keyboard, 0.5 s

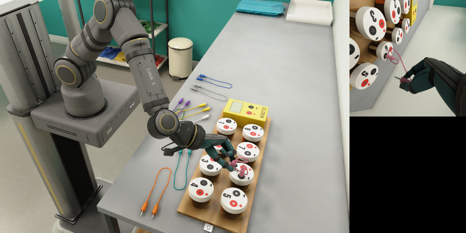R 144 551 473, 58 60 -55, 69 0 72, 0, tips 12 30 104, 15 49 106, 5 37 53. Base. Camera 730, -1 63 78, 100 1 0

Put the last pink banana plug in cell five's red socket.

> d4 f47 s20 k4 e5 l3
